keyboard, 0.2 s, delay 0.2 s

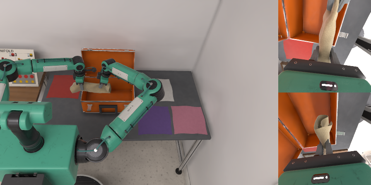R -185 1077 937, -32 95 -1, 8 2 -100, 8. L -307 1083 930, -1 100 -1, 6 -1 -100, 35. Base. Camera 1329, 6 77 64, 100 -8 0

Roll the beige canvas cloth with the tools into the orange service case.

R> d33 f2 w5 e1 x4 L> d34 f3 w6 e1 x10
